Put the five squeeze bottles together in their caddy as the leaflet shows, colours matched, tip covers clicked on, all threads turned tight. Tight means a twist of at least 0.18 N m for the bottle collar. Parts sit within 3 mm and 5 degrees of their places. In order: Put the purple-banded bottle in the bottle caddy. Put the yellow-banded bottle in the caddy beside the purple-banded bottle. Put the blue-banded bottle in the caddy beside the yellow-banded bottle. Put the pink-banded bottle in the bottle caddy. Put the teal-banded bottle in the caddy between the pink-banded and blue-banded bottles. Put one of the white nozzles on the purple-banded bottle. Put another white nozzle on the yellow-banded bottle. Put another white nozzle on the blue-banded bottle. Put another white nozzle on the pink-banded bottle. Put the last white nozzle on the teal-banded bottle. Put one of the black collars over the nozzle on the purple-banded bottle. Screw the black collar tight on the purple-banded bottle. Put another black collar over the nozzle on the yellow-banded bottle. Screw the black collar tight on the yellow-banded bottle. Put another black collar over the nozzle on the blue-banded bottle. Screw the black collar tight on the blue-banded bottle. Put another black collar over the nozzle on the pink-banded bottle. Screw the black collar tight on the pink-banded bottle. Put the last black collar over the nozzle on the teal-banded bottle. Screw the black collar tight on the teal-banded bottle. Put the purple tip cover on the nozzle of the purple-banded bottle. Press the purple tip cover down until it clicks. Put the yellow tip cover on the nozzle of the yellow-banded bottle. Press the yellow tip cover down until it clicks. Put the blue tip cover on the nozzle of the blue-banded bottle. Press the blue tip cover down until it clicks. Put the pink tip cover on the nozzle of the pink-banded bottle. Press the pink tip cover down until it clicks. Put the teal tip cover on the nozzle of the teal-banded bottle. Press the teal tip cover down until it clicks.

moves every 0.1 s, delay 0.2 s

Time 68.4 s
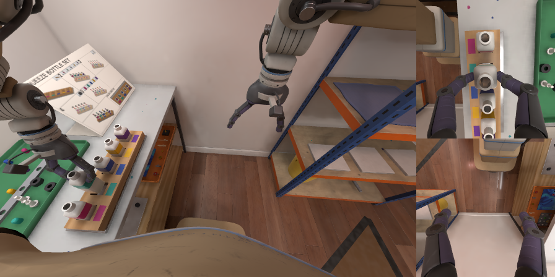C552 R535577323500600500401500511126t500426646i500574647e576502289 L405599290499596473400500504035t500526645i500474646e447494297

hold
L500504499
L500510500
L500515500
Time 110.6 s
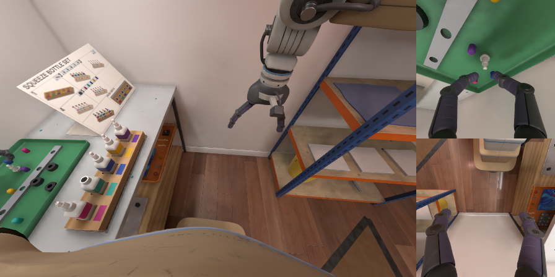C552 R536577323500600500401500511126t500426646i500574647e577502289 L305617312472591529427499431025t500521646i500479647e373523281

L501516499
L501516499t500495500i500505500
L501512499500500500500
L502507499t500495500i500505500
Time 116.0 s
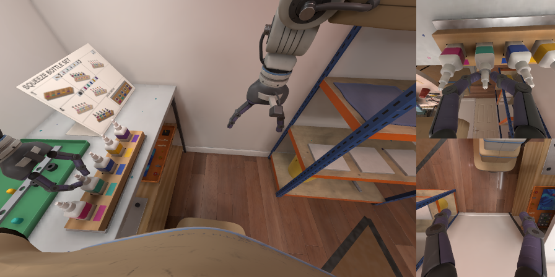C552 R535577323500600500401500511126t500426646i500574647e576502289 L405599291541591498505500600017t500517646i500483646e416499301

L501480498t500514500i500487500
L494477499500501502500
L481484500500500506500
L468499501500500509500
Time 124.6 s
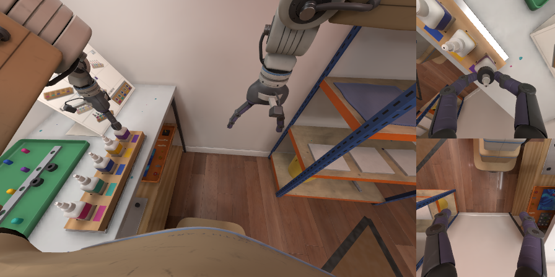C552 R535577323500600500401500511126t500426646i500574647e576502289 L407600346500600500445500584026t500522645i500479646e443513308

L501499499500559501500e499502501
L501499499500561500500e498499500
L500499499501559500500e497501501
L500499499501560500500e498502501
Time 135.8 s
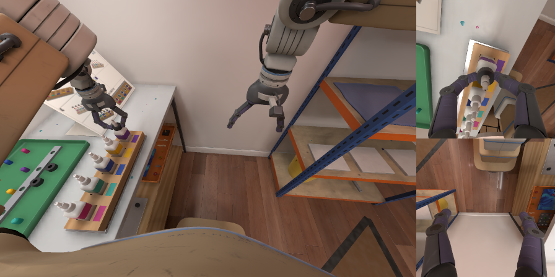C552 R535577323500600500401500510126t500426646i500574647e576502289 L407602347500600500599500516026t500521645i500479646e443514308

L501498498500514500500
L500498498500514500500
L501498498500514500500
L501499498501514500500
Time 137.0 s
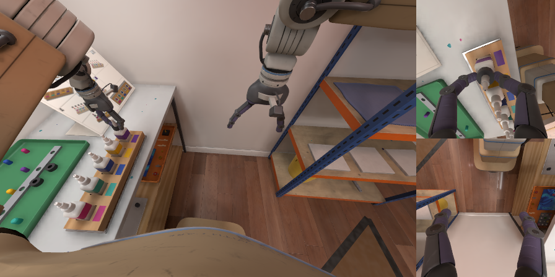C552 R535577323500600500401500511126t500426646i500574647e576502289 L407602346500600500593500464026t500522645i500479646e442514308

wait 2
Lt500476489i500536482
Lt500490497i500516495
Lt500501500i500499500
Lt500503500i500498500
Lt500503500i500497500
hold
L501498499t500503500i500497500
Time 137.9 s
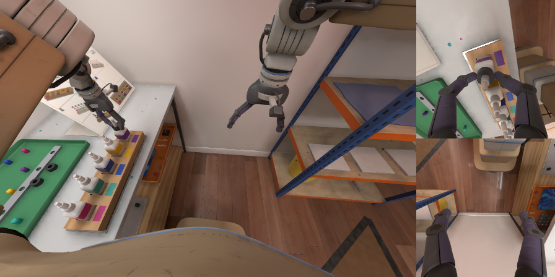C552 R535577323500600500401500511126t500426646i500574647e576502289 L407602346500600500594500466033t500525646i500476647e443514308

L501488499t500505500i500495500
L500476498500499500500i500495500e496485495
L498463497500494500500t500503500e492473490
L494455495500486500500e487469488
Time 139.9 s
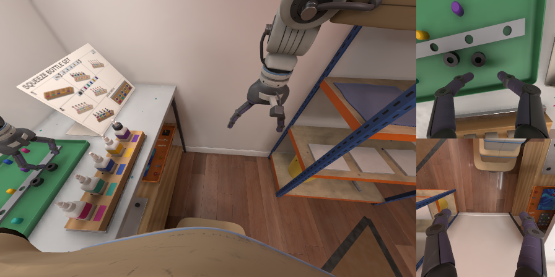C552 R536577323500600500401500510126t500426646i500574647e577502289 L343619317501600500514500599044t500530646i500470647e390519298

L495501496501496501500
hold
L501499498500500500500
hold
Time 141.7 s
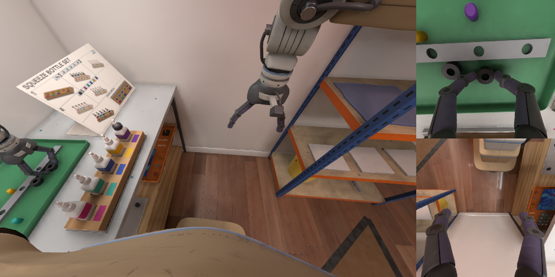C552 R536577323500600500401500511126t500426646i500574647e577502289 L339628315500600500502500600029t500523646i500477647e384527295

L537467505500468500500
L546466508499461500500
L550467508499459500500e535459501
L550468508499458500500e534460495
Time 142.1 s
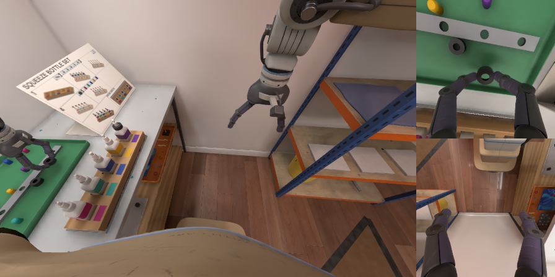C552 R536577323500600500401500510126t500426646i500574647e577502289 L350615317500600501467499594027t500522646i500478646e397509298

L550468508499458499500
L550468508499458499500e537471494
L551468509499459499500e542477496
L552467509499458500500e547483497
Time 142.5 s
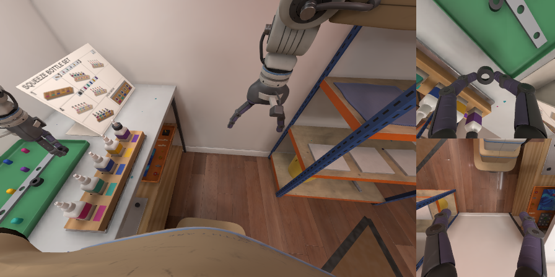C552 R535577323500600500401500511126t500426646i500574647e576502289 L368603320499600500423499563027t500522646i500478646e408496296

L552468509500458500500e550489497
L549473508500461499500e545495497
L546480508500463499500e538499497
L536492506499470499500e525502499
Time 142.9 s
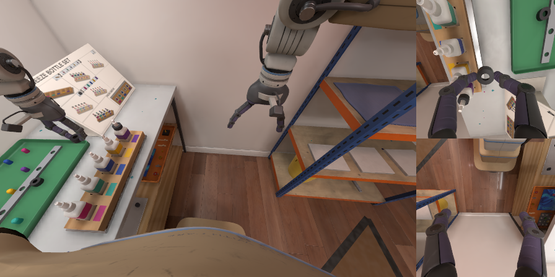C552 R535577323500600500401500511126t500426646i500574647e576502289 L389590324498600500400498507027t500522646i500478646e428487294

L527502504499477499500
L517505502500485499500
L508504500500491499500
L503502499500496499500
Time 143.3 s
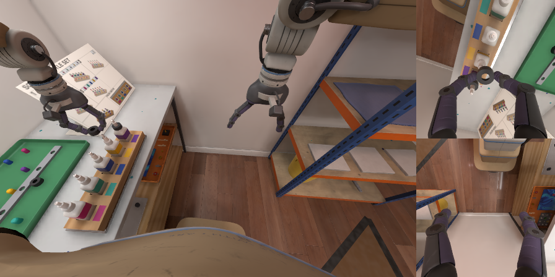C552 R535577323500600500401500511126t500426646i500574647e576502289 L405586328499600499407498462027t500522646i500478646e441487292

hold
L501499499
hold
hold
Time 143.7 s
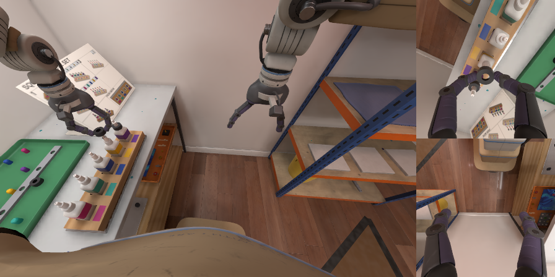C552 R535577323500600500401500511126t500426646i500574647e576502289 L407588328500600499411499454027t500522646i500478646e442487293

hold
L500503498501499500500
L498508497e501509508
L499513498500500500500e503515512
L500515499e501514512
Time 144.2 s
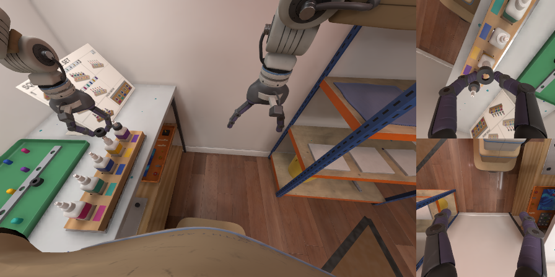C552 R535577323500600500401500511126t500426646i500574647e576502289 L406590328500600499411500454027t500522646i500478646e442489294

L501510499e500509508
L501504499
L501500498
hold
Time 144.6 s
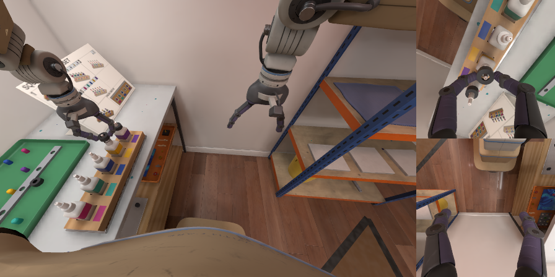C552 R535577323500600500401500511126t500426646i500574647e576502289 L406595328500600499411500454027t500522646i500478646e442493297

hold
hold
L500503499
L500508498
L500510498
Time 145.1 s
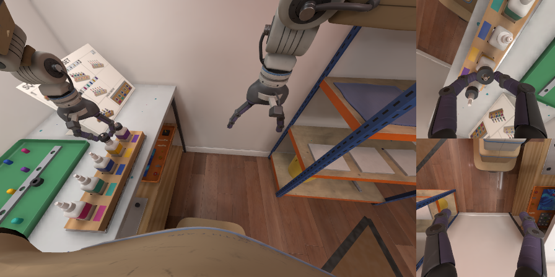C552 R535577323500600500401500511126t500426646i500574647e576502289 L406596328500600499411500454027t500522646i500478646e442493297

L501509498
L501505499
hold
hold
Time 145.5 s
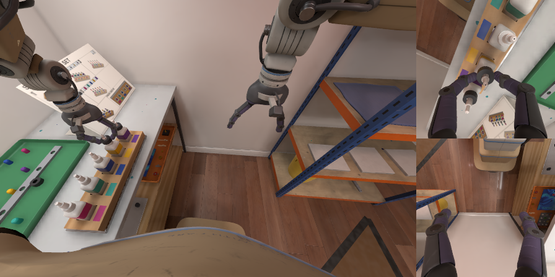C552 R535577323500600500401500511126t500426646i500574647e576502289 L406600328500600499411500454027t500522646i500478646e442495299

hold
L501502499500524500500t500479491i500528488
L501502499500547500500t500472486i500538481
L500501498500555501500t500471486
L500499498500556501500i500539480
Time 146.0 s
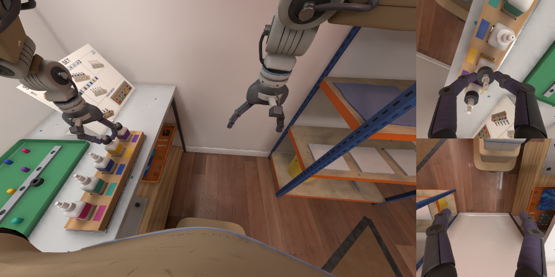C552 R535577323500600500401500511126t500426646i500574647e576502289 L406600328500600499403500476027t500522646i500479645e443497300

L501499498500556500500t500473487i500540479
L501499499500555500500e504507503
L500499499500557500500
L500499499500556500500
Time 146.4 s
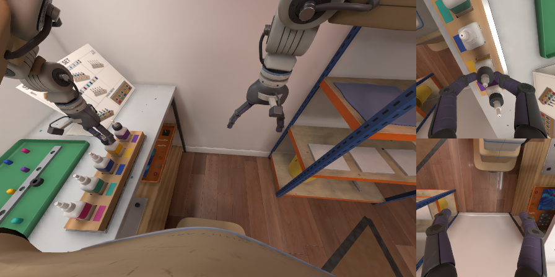C552 R535577323500600500401500511126t500426646i500574647e576502289 L406600328499600499411500546026t500521645i500478646e446500301

L500499499500556501500
L500499498500556501500
L500499498500556500500e502507503
L500499499500556500500
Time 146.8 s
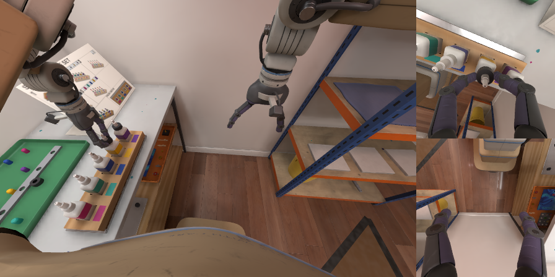C552 R535577323500600500401500511126t500426646i500574647e576502289 L406600328499600500484500599026t500521645i500478646e449505303

L500499499500557500500
L501499498500556500500
L501499498500556500500
L500499498500556500500e499506503
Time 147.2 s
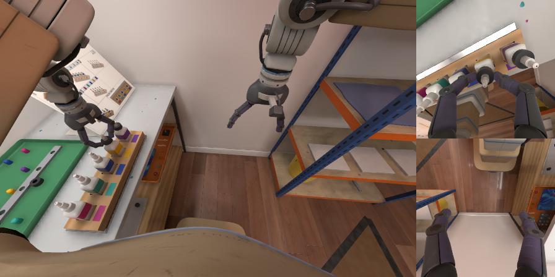C552 R535577323500600500401500511126t500426646i500574647e576502289 L406600328499600501563500578026t500521645i500478646e451508304

L500499499500555500500e495499501
L500499499500555500500
L500499499500557500500e499501501
L501499499500556500500e497498500
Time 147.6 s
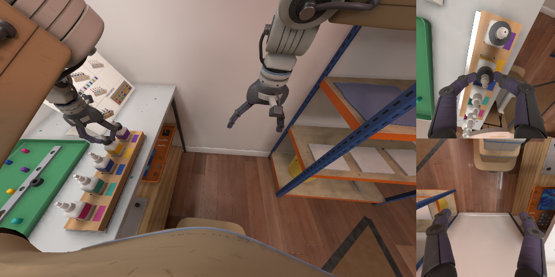C552 R535577323500600500401500511126t500426646i500574647e576502289 L406601328500600501599500517026t500521645i500478646e450509304

L501499499501556500500
L500499498501556500500t500479491i500531486e500505502
L500499498500555500500t500493498i500511497e498500501
L500499499500549501500t500501500i500499500e497498500
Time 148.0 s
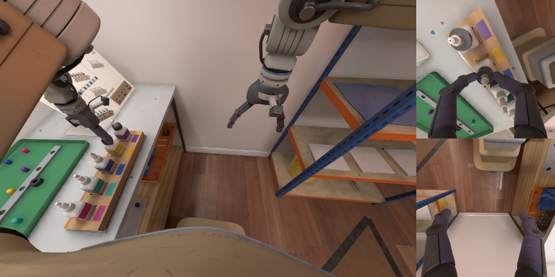C552 R535577323500600500401500511126t500426646i500574647e576502289 L406601328501600501572500430026t500521645i500478646e450509305

L500499499500519500500t500503500i500497500
L501499499500484500500t500504500i500496500
L501499499499459500500
L501498499499447500500
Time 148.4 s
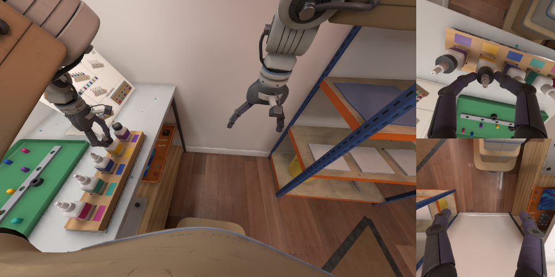C552 R535577323500600500401500510126t500426646i500574647e576502289 L406601328501600500534500406032t500524645i500475646e449508305

L500498499500443500500t500502500i500498500e494492498
L500499498500442501500t500502500
L501499498500442500500
L501498498500442500500t500501500
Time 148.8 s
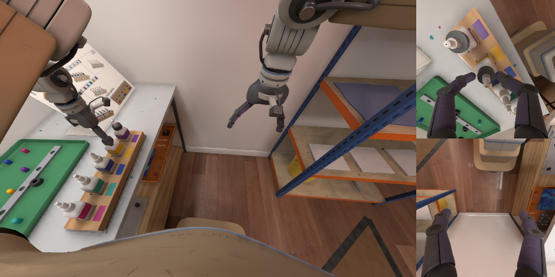C552 R535577323500600500401500511126t500426646i500574647e576502289 L406601328501600500585499447037t500526645i500473646e448506304

L501498499499442500500
L501498499499441500500
L500498499500442500500t500501500
L501498498500441500500e494492497
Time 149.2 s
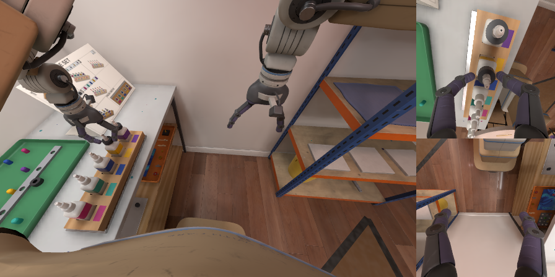C552 R535577323500600500401500511126t500426646i500574647e576502289 L406601328501600500595499530039t500528645i500472646e447503303

L501499498499441500500
L500498499499442501500
L500498499500442501500i500499500e493492496
L501499499500441500500
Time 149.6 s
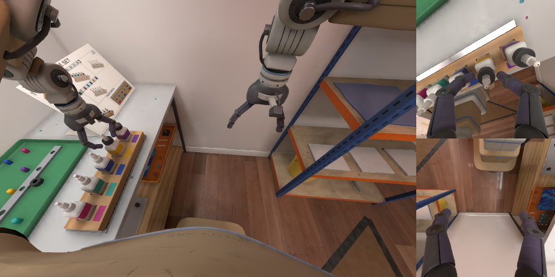C552 R535577323500600500401500511126t500426646i500574647e576502289 L406601328501600500538500593040t500529645i500472646e445500302

L501499498500442500500
L501498499500443500500e498499500
L501498499500443500500e501503502
L501498499499443500500
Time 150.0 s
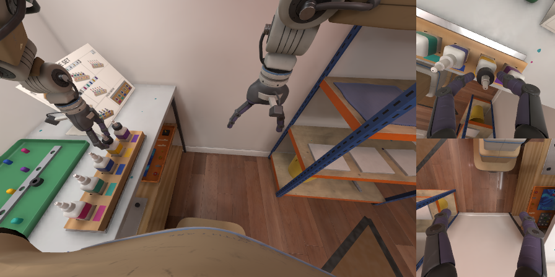C552 R535577323500600500401500511126t500426646i500574647e576502289 L406601328501600500454500589041t500529645i500471646e442496300

L500499498499442500500e500503502
L500499498500441500500
L501499499500441500500e501502501
L501498499500442500500
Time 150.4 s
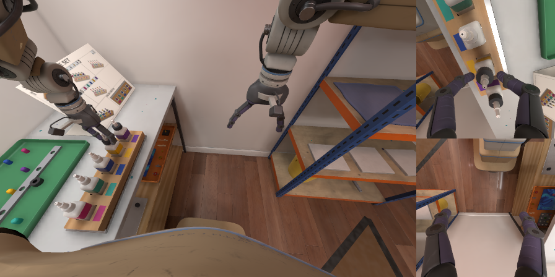C552 R535577323500600500401500511126t500426646i500574647e576502289 L406601328500600500401500512041t500529645i500471646e442496300

L501498499500441500500e499501501
L501498498500443500500t500496500i500504500e500502502
L501499499500449500500
L501499499500458500500i500504500
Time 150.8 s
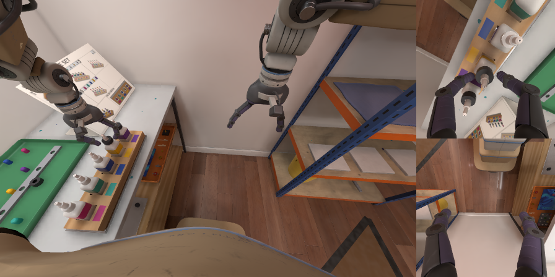C552 R535577323500600500401500511126t500426646i500574647e576502289 L406601328500600500420500441041t500529645i500471646e442496300

L501498499500476500500t500496500i500504500
Lt500496501i500504501
Li500504500
Lt500492497i500515495
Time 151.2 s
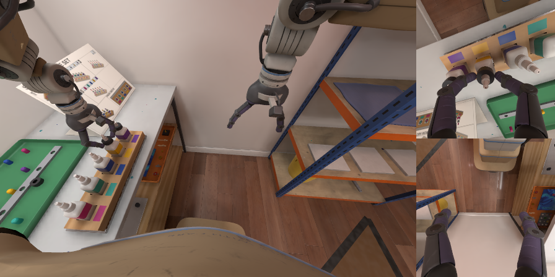C552 R535577323500600500401500511126t500426646i500574647e576502289 L406601328500600500467500406033t500525646i500475646e441495299

L500499498501504500500t500481492i500530487
L500499498501523500500t500473486i500540478
L501499499500543500500
L501499499500553501500t500472487i500540478
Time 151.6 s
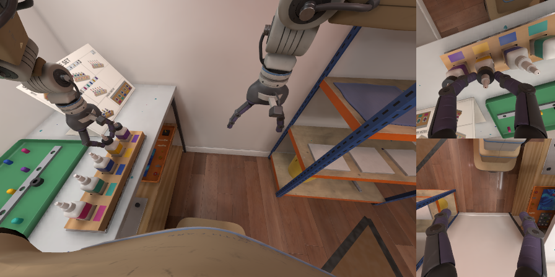C552 R535577323500600500401500511126t500426646i500574647e576502289 L406601328500600500466500406028t500523646i500478646e441495299

L501499498500555501500t500473488
L501499498500555500500
L500499499500556500500
L500499499500554500500
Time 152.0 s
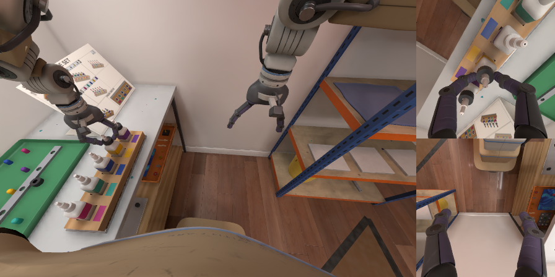C552 R535577323500600500401500511126t500426646i500574647e576502289 L406601328500600500413500451027t500521645i500478646e445499301

L500499498500554501500e504508503
L500499498500556501500
L501499499500555500500
L500499499500556500500
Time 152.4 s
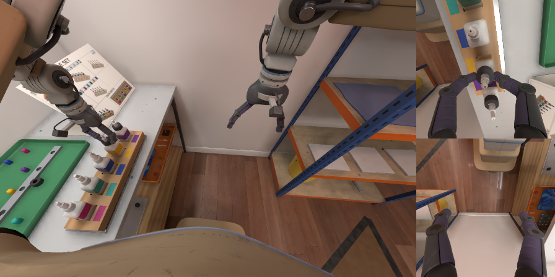C552 R535577323500600500401500511126t500426646i500574647e576502289 L406601328500600500405500531027t500521645i500478646e447502302

L500499499500554501500
L500499499500554501500
L501499498500555500500e502507503
L501499498501555500500
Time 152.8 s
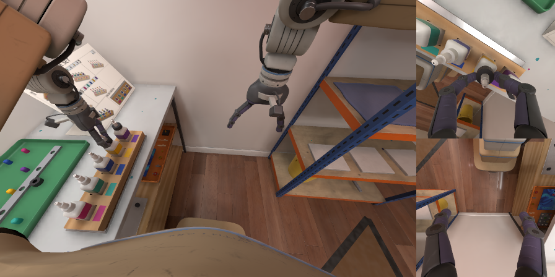C552 R535577323500600500401500511126t500426646i500574647e576502289 L406601328500600500468500595027t500521645i500478646e450507304

L500499499501555500500
L500499499500555500500
L500499499500555500500e498501501
L501499499500556500500e498498500
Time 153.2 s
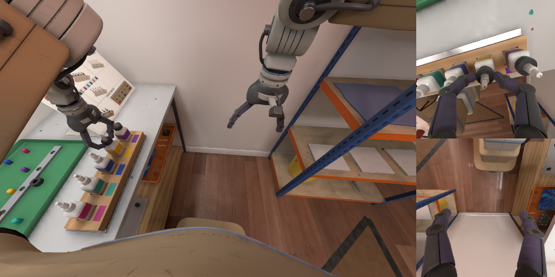C552 R535577323500600500401500511126t500426646i500574647e576502289 L406602328500600500538500593027t500521645i500478646e451509305

L500499498500555500500
L500499498500555500500e499502501
L501499499500555500500e498499500
L500499499500556500500e499500500
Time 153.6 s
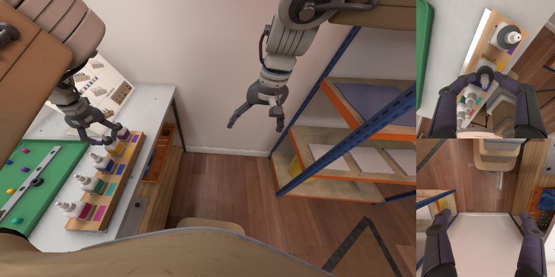C552 R535577323500600500401500511126t500426646i500574647e576502289 L406602328500600500597500526027t500521645i500478646e450510305

L500499499500555500500e499499500
L500499499501555500500
L500499499501554500500t500480492i500532486e501505502
L501499499500556501500t500493498i500512497e500500500
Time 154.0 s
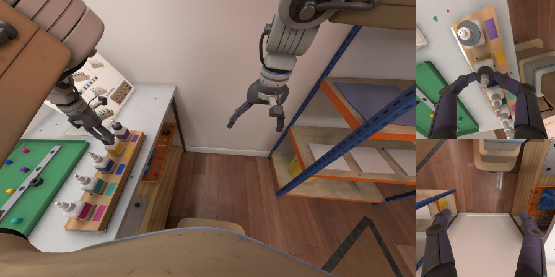C552 R535577323500600500401500510126t500426646i500574647e576502289 L406602328500600500585500447027t500521645i500478646e450510305

L501499499500550501500t500501500i500499500
L501499498500518500500t500503500i500497500
L501499498500482500500t500504500i500496500e496496499
L500499499500458500500
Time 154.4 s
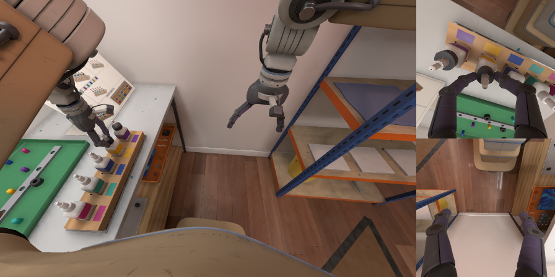C552 R535577323500600500401500511126t500426646i500574647e576502289 L406602328500600500532500405029t500523645i500477646e451510305

L500498499500446500500
L501498499500441500500t500501500
L501498498500441500500t500501500i500499500e494491498
L501498498500440500500t500502500
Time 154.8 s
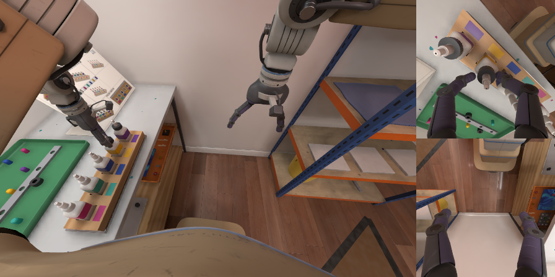C552 R535577323500600500401500511126t500426646i500574647e576502289 L406602328500600500573500432036t500526645i500473646e449508304

L501498499501441500500i500499500
L501498499500441500500t500501501i500499500
L500498499500440500500
L500498498500440500500i500499500
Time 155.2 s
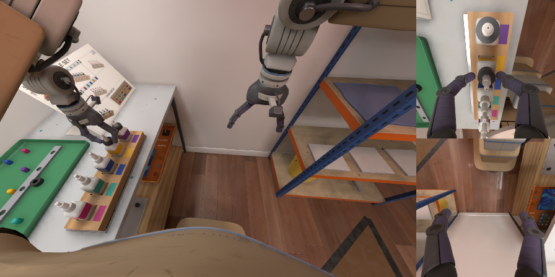C552 R535577323500600500401500511126t500426646i500574647e576502289 L406602328500600500597500523039t500528645i500473646e447504303

L500498498500441500500
L501498499500441500500
L501498499500441500500t500501500e493491496
L501498499500441501500
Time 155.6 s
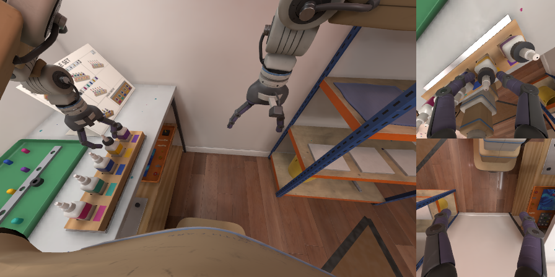C552 R535577323500600500401500511126t500426646i500574647e576502289 L406602328500600500543500590040t500528646i500472646e445501302

L501499498500441500500
L501498499500440500500
L501498499500441500500t500495500i500505500
L501498499500448500500e501503502
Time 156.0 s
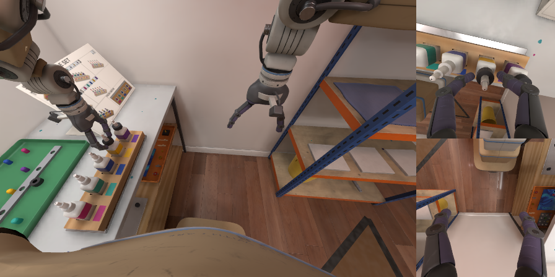C552 R535577323500600500401500511126t500426646i500574647e576502289 L406602328500600500469500595041t500529646i500472646e443498301

L501499498500458500500t500494500
L501499499500476500500t500494500i500505500
L500498499500491500500t500494500i500505500
Lt500495498i500508498
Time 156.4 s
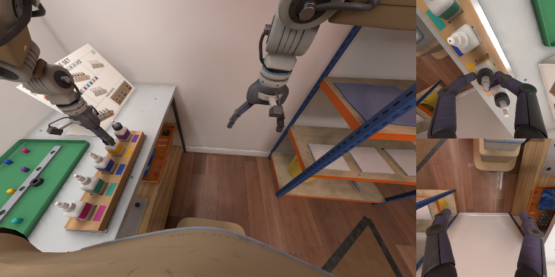C552 R535577323500600500401500511126t500426646i500574647e576502289 L406602328500600500410500543032t500524646i500476646e442497300

Lt500485494i500524491
L501499499500504500500t500475488i500538481
L501499498500522500500t500472486i500540478
L501498498500541500500t500472486i500541477
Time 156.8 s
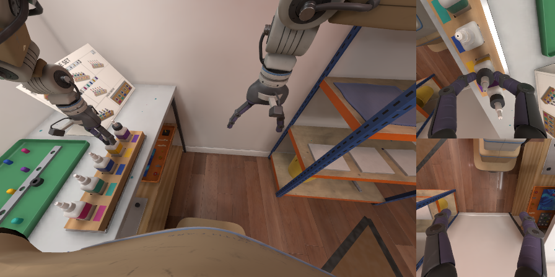C552 R535577323500600500401500510126t500426646i500574647e576502289 L406602328500600500408500540027t500521646i500477646e442497300

L501498499500549500500i500541478
L501499499501552500500
L501499499501552500500t500473487
L501499499500552501500e504508503
